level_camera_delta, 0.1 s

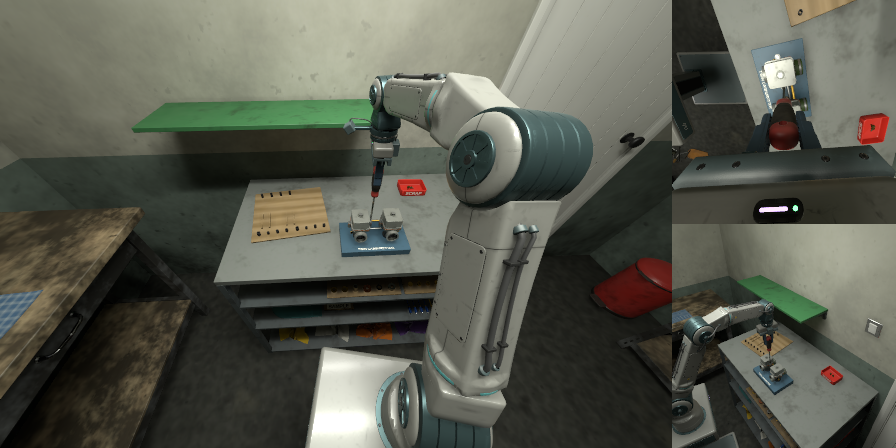R 121 382 559, 1 100 0, 6 0 100, 31. Camera 673, 0 72 69, 100 0 0

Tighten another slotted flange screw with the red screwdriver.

R500502500500557500492
